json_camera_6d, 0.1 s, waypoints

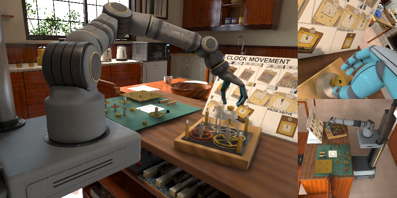R 294 11 778, -3 96 26, 95 11 -30, 31, tips 12 17 104, 20 61 105, 5 61 105. Base. Camera 323, 1 -97 -26
{"arm": {"position": [0.294, 0.011, 0.778], "rotation": [0.317, -0.242, 0.917, 0.948, 0.111, -0.298], "gripper": 0.031, "thumb": [0.012, 0.017, 0.104], "index": [0.020, 0.061, 0.105], "middle": [0.005, 0.061, 0.105]}, "base": [0.000, 0.000, 0.000]}

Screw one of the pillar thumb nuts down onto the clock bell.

{"arm": {"position": [0.292, 0.014, 0.776], "rotation": [-0.614, -0.210, 0.761, 0.789, -0.134, 0.600], "gripper": 0.032, "thumb": [0.012, 0.017, 0.104], "index": [0.020, 0.061, 0.105], "middle": [0.005, 0.062, 0.105]}, "base": [0.000, 0.000, 0.000]}
